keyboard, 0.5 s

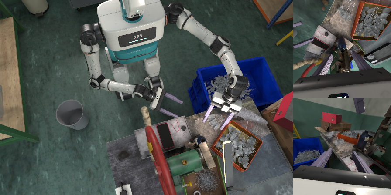R 185 1161 368, 89 32 -33, -35 -1 -94, 86. L 334 1002 243, -21 86 -47, 91 0 -41, 82. Camera 1258, 0 93 36, 100 0 0

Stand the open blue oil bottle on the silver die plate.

esc
